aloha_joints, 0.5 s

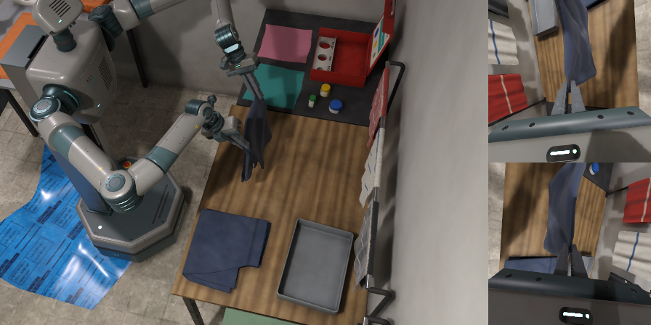R joints 97 38 -88 108 73 -73 -21, 703 -119 1134, 49 21 -85, 86 0 50, 7. L joints 104 37 -97 107 76 -66 -19, 705 117 1134, 49 -22 -85, -87 1 -50, 7. Torso joints 763. Base. Camera 932 -1006 2436, -14 53 -84, 98 22 -2
[1.811, 0.649, -1.692, 1.866, 1.331, -1.156, -0.335, 0.06, 1.696, 0.665, -1.532, 1.877, 1.275, -1.269, -0.362, 0.05, 0.763, 0.000, 0.000, 0.000]

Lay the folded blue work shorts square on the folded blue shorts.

[1.812, 0.653, -1.691, 1.868, 1.332, -1.157, -0.337, 0.05, 1.697, 0.662, -1.531, 1.879, 1.275, -1.270, -0.359, 0.06, 0.763, 0.012, -0.134, -0.001]
